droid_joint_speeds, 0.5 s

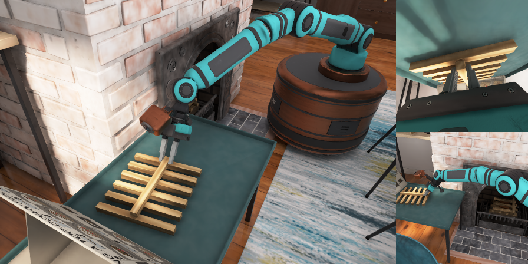R joints 102 69 42 31 41 -53, -116 -1204 490, 24 -57 -79, 92 39 0, 21. Base. Camera 374 -1649 1100, -51 62 -60, 76 65 3

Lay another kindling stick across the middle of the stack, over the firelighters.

[0.00, -0.04, 0.02, -0.01, 0.02, 0.02, 0.91, 0.000, 0.000, 0.000]
